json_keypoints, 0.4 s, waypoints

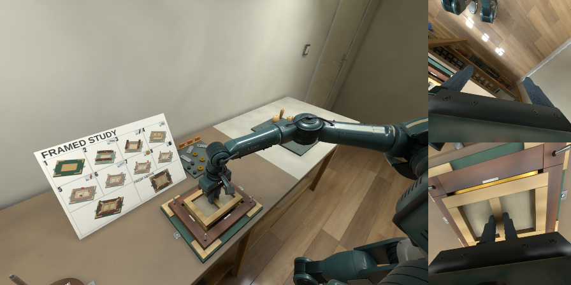R 602 -70 864, 0 -1 -100, 49 87 -1, 17. L 349 290 1057, 0 0 -100, 0 100 0, 110. Base. Camera 491 375 1432, 22 -79 -57, -95 -31 6
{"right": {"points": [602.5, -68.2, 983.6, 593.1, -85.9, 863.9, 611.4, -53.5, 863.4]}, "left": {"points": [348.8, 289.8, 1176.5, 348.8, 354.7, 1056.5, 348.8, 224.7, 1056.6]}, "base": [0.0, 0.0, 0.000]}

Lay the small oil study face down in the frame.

{"right": {"points": [603.7, -69.4, 977.0, 595.9, -82.3, 857.2, 609.6, -58.8, 856.8]}, "left": {"points": [348.7, 289.7, 1176.6, 348.7, 354.7, 1056.6, 348.7, 224.7, 1056.6]}, "base": [0.1, 0.1, 0.000]}
